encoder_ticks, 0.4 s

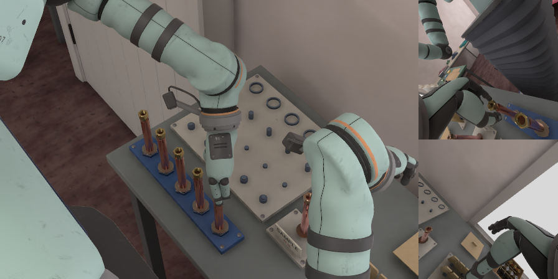R joints 31 13 -18 121 62 -142 86, 449 -130 269, 0 0 -100, 100 0 0, 81, tips 13 -10 103, 18 89 104, 3 90 105. L joints 62 47 -83 98 125 -62 -57, 347 89 121, 0 1 -100, 52 85 1, 16, tips 13 -19 104, 13 -59 105, 5 -36 62. Torso joints 377. Base. Camera 2 -404 998, 35 52 -78, 80 -61 -4
2399,2197,1841,3424,2756,432,3027,81,13,-10,103,18,89,104,3,90,105,2753,2584,1098,3164,3472,1338,1404,16,13,-19,104,13,-59,105,5,-36,62,377,0,0,2048

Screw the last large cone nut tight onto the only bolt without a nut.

2400,2197,1841,3423,2756,431,3028,81,13,-10,103,18,89,104,3,90,105,2690,2680,1088,3360,2887,1604,2146,16,13,-19,104,13,-59,105,5,-36,62,376,0,0,2048
